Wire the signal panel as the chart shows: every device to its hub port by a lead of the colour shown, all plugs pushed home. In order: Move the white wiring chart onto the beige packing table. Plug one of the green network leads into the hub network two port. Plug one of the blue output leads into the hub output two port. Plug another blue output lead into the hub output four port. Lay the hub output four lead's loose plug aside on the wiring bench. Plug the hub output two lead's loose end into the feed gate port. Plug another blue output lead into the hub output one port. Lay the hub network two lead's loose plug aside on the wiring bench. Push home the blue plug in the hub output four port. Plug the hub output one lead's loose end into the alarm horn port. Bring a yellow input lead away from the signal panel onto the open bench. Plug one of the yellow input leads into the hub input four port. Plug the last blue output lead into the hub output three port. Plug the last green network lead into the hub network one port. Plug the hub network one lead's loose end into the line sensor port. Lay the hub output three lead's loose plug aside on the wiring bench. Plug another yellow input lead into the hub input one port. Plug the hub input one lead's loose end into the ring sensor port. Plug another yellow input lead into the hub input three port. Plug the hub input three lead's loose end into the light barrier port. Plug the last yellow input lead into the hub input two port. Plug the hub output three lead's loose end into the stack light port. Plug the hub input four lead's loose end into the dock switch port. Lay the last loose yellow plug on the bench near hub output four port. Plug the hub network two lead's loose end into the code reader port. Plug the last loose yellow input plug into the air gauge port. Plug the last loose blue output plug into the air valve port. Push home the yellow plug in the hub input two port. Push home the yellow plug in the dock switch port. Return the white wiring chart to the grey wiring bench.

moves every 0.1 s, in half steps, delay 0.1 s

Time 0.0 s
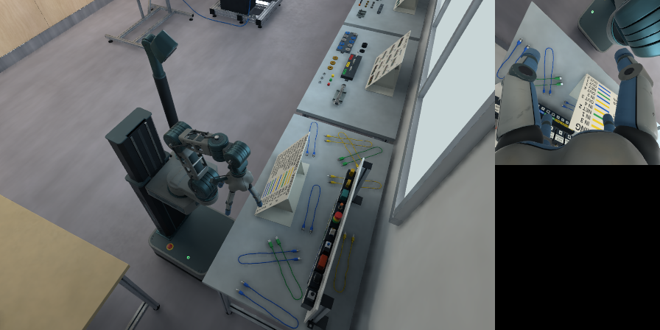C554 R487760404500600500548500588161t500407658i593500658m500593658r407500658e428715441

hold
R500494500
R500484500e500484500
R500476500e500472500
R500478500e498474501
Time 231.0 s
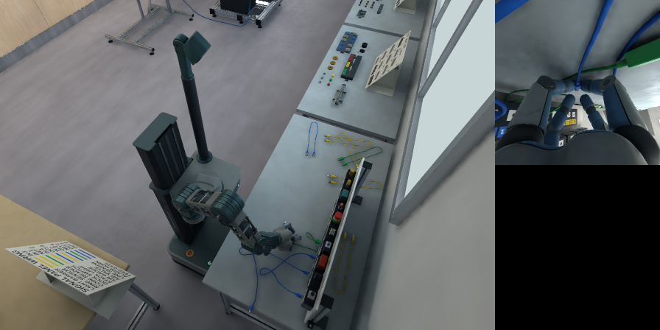C554 R548840392555573540500452588020t500481658i520500657m500519657r481500657e477734375

Rt500505498
Ri493500497m500499500
hold
hold
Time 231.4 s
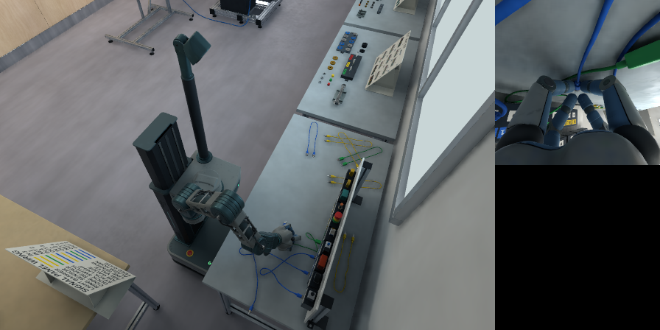C554 R548840392555573540500452588014t500481657i519500657m500514654r487500654e477734375

R500496500
R500488500500502500500
R502474499501506497500t500504498i494500497m500501500r499500500
R504462499503514495500t500502499i496500499m500503502r497500502e472478518
R509458497504524492500
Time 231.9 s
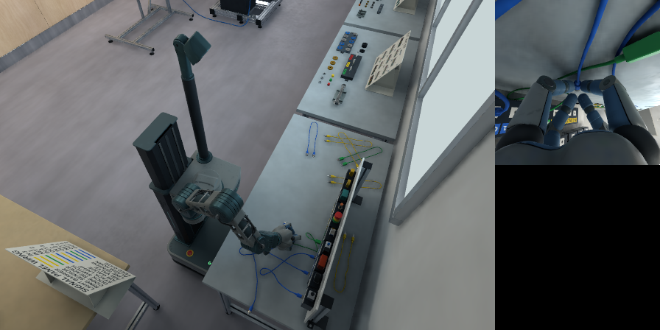C554 R548838392556573539502452588014t500481657i519500657m500514654r487500654e476732376

R514460497505530490500m500502501
R520466497505534490500i495500498r499500500
R522472495504536488500
R522474495504536486500
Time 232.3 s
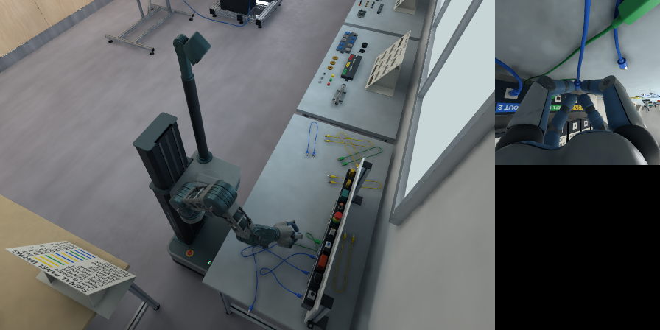C554 R552829390568568528517449584017t500481657i520500658m500517656r484500656e471727381

R522476495502536487500
R522480497501534489500t500503499i494500497m500499500r501500500
R524482496500534487500t500504498m500498499
R524484496500536487500i493500497r502500499
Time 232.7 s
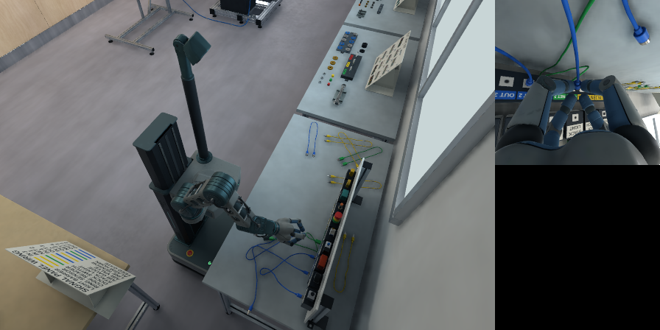C554 R557824389579561510533445576017t500481657i520500658m500517656r484500655e471723388

R524488496498536488500t500505498i492500497m500498499r502500499
R528490495496536489500m500498499e532502565
R530492496496536489500e537514572
R530492494496536487500i492500496
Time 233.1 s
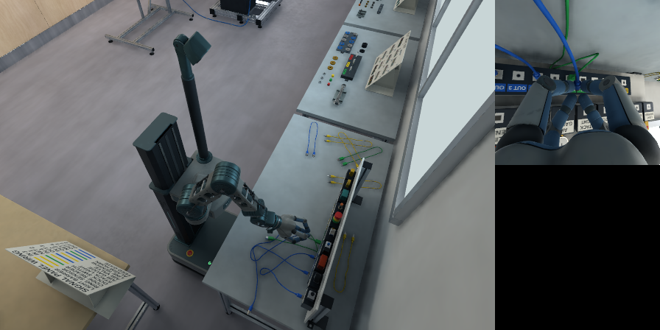C554 R562821387584553489546441566015t500481657i519500658m500515655r486500655e476721399

R532494496494536487500
R534506493494528489500
R529514492496518493500
R518514492
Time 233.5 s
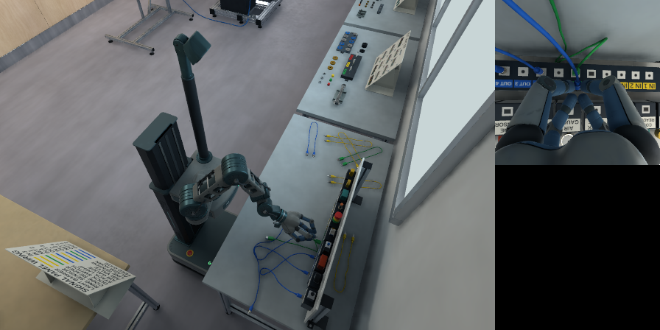C554 R569820386583545469555438556014t500481657i519500657m500514654r486500654e484728412

hold
hold
hold
Rt500503498i494500497m500501500r499500500
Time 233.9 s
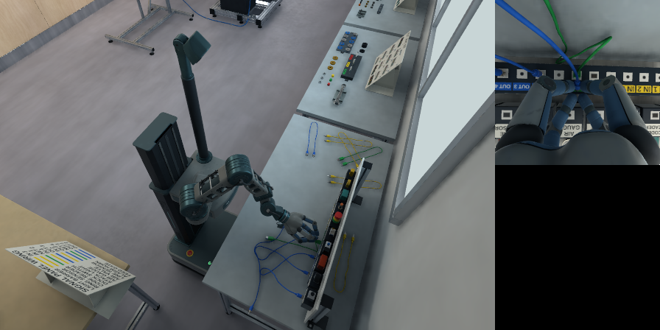C554 R571822385583544465556438555014t500481657i519500657m500514654r486500654e486731413

Rt500503499i495500498m500502501r498500501
Rt500502499m500503501
Rr498500501
hold
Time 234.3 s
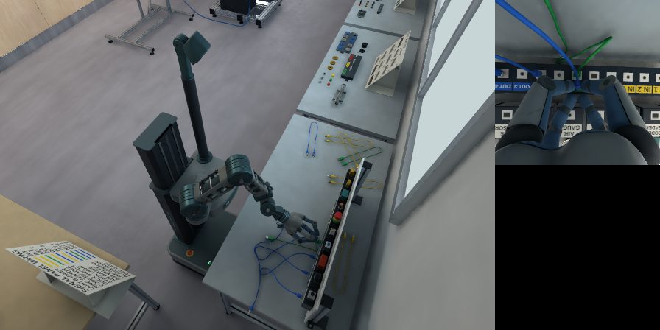C554 R571822385583544465556438555017t500481657i520500657m500516655r485500655e486731413

hold
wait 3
R503508497502504499500
R507514496504508501500t500502499i496500498
R508512497t500501500i499500500
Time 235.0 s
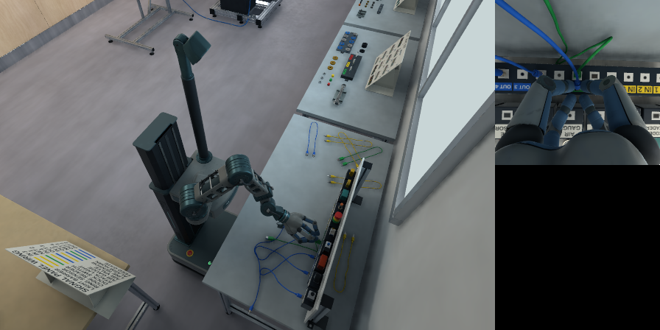C554 R571822384582544464557438554017t500481657i520500657m500517655r484500655e487732413

R503506497500502500500t500499500i501500500m500501500r499500500
R501504497495502491500t500498500i501500500
R501506497492502484500r499500500
R498508501491500480500
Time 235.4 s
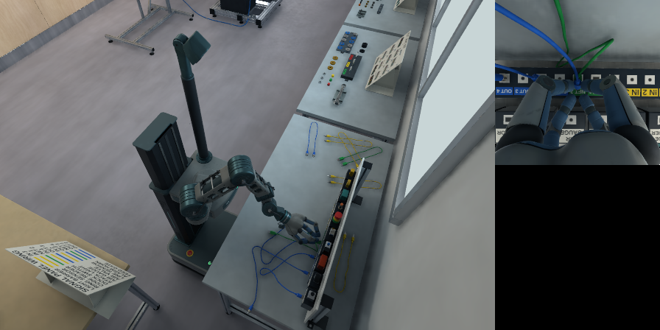C554 R572824384582543462557437552019t500479657i521500658m500517655r483500655e489735415

R498506501491500480500
R499506503494500487500
Rt500501500
hold
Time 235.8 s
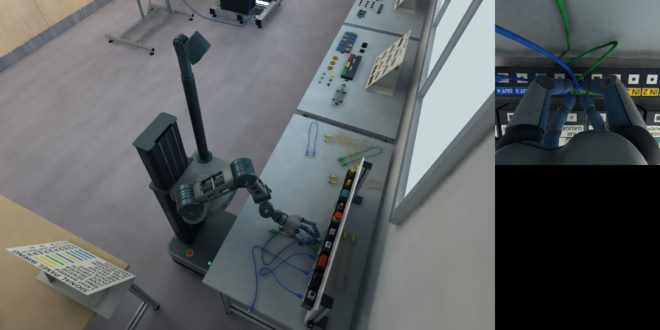C554 R572825384586530460549433556021t500478657i521500658m500518655r483500655e490744419

hold
Rm500500502r500500502
hold
Rm500501502r498500502
Rt500504499i494500498m500499499r502500499
Rt500507497i490500496m500494496r507500496
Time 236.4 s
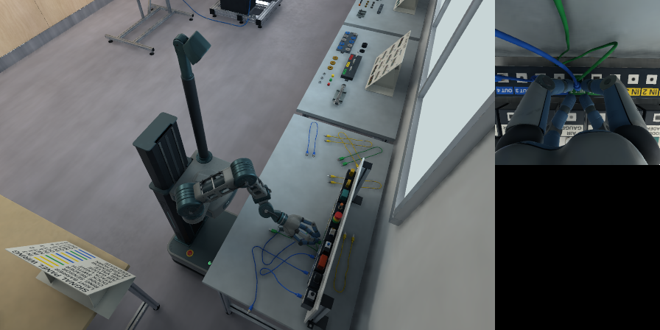C554 R572825384587530460549433556021t500479658i521500658m500518657r482500657e490745419

hold
Rm500496498r504500498
Rt500503499i494500498m500501501r498500501
R498496501i495500498
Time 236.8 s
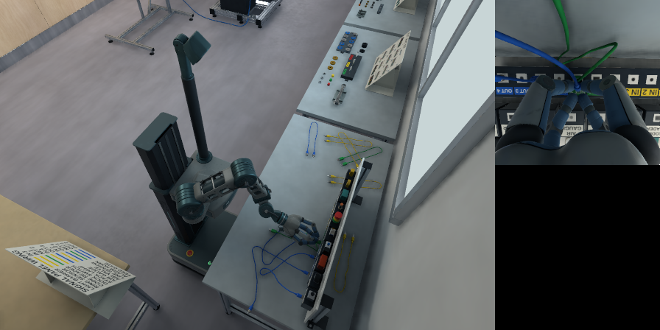C554 R572825384587530460549433556014t500480657i520500657m500513654r488500654e490745419

R494490502m500502501
R486480503501502504500
R477472499506504511500
R475478494511506520500
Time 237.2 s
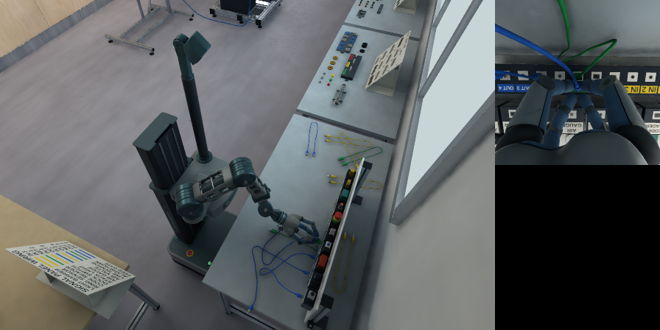C554 R570823384586531459550434556016t500480657i520500658m500515655r486500655e489742419

R475494481515508527500
R482512472516508530500
R489524468516508530500t500505498i492500497m500499499r502500499
R501528470515508527500m500498499
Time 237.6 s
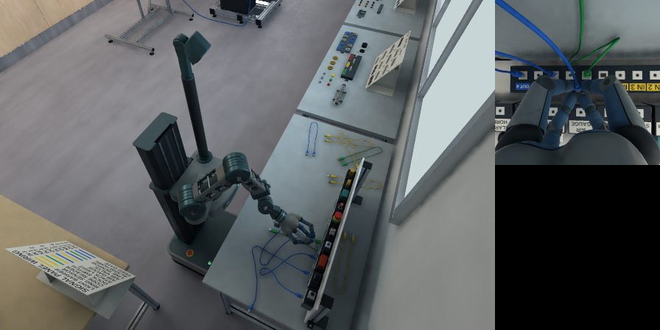C554 R565822381577549459564439547017t500480657i520500658m500515655r485500655e484729413

R513528475513506519500t500506498i491500496m500497499r503500499
R516520484508502510500t500506497i490500495m500497498r503500498
R508510493m500497499
R501500497501500502500t500505498i492500496m500499500r501500500
